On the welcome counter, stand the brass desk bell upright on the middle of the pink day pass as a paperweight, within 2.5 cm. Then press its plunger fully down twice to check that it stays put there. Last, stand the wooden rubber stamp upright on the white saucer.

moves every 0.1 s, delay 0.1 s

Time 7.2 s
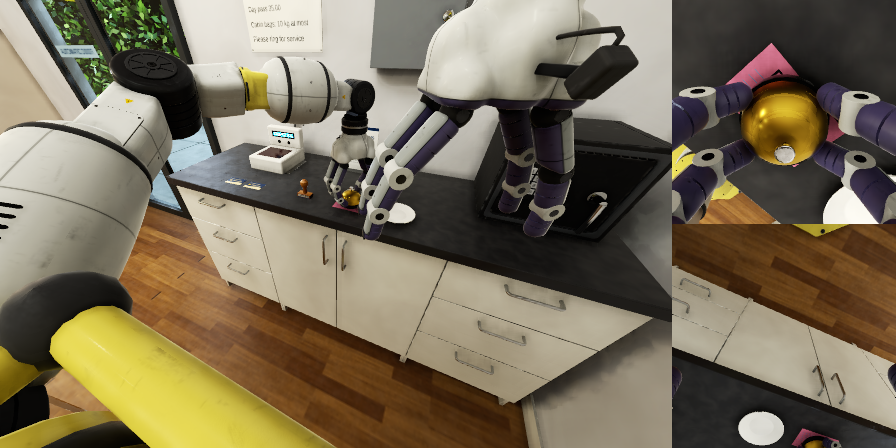C538 R542548318500600500400500497201t529383735i529616735m471616735r471384735e639484254 L515612437500600500590500543055t530540734i529460734m471460734r471541734e417518372

L500507500t500496499i500506499m500506499r500494499
L500503500t500501500i500499500m500499500r500501500
Lt500503500i500497500m500497500r500503500
Lt500505500i500495500m500495500r500505500
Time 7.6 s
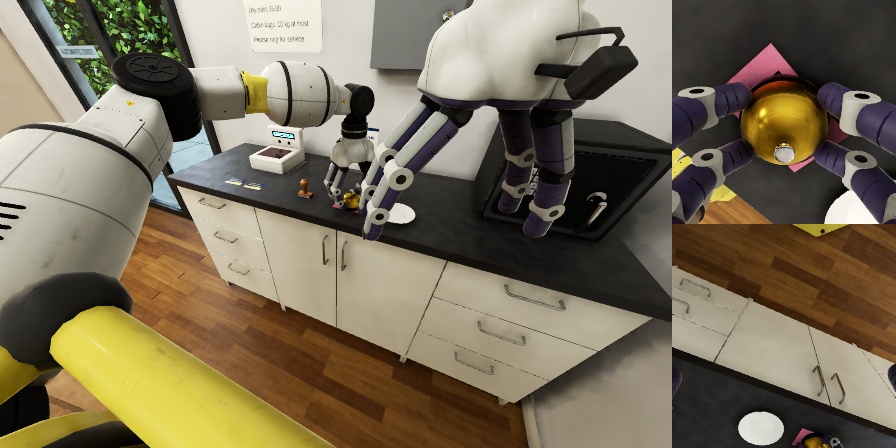C538 R542548318500600500400500497201t529383735i529616735m471616735r471384735e639484254 L515614437500600500590500543058t530542734i529458734m471458734r471543734e417519373

Lt499511500i500488500m500489500r500511500
Li500489500m500490500r500510500
Li500494500m500494500r500505500
Lt500501500
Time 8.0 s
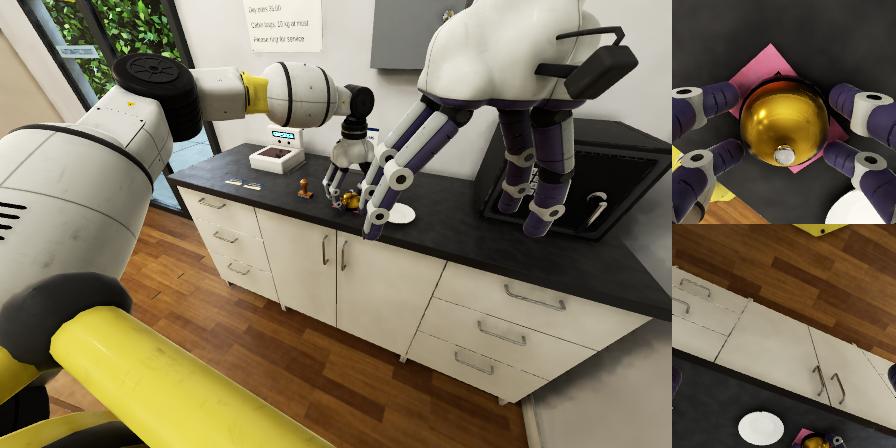C538 R542548318500600500400500497201t529383735i529616735m471616735r471384735e639484254 L515615437500600500590500543080t529553734i529447734m471448735r471553734e417520373

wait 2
L500490500
L500480500
L499470499
L498467497e500484493
